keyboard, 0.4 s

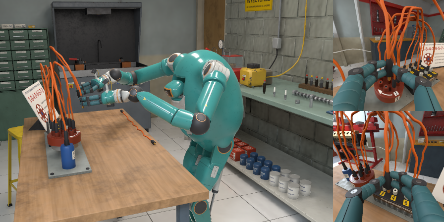R -451 345 1772, -69 28 -66, -70 -2 72, 9, tips 0 -15 144, 12 11 146, -12 12 146. L -368 327 1496, -98 13 13, 13 2 99, 10, tips 0 15 144, 12 -13 145, -12 -11 146. Base. Camera 595, 0 25 97, 100 1 0

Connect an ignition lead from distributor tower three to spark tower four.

R> a36 f57 s11 k6 e11 j5 x9 L> a45 f45 s22 k1 e2 j3 x10
